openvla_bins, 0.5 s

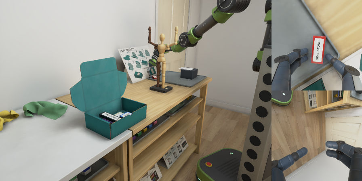R 1050 -176 1524, -40 61 69, -64 -72 27, 42, tips 0 -30 129, 12 29 131, -12 29 130. L 164 -126 1629, 7 98 18, -98 10 -16, 45, tips 0 31 146, 12 -30 146, -12 -31 147. Base. Camera 436, -1 -95 -32

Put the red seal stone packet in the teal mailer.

128 128 128 128 128 128 84 128 128 128 128 128 128 128 128 128 128 128 128 128 128 128 47 128 120 129 128 135 128 128 135 128 128 128 128
